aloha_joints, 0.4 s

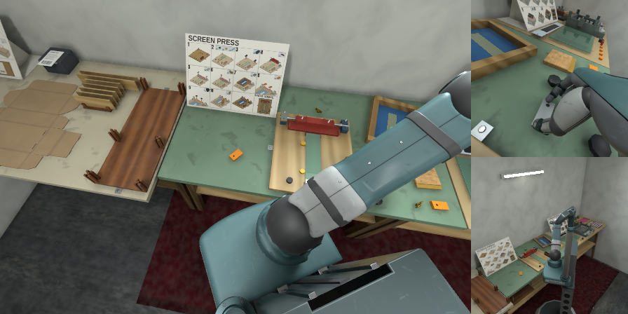R joints 84 44 129 -35 42, 146 -485 2, 42 -16 -89, -44 -90 -4, 24, tips 15 18 124, 15 71 125, 6 43 69. Torso joints 695. Base. Camera 3 150 766, 47 -18 -87, -35 -94 0
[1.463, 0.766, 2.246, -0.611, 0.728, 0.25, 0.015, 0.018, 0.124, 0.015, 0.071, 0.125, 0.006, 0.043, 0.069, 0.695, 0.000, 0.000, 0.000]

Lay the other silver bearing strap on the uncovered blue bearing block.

[1.464, 0.627, 2.288, -0.510, 0.728, 0.09, 0.016, 0.035, 0.121, 0.017, 0.056, 0.121, 0.006, 0.044, 0.066, 0.695, 0.000, 0.000, -0.001]
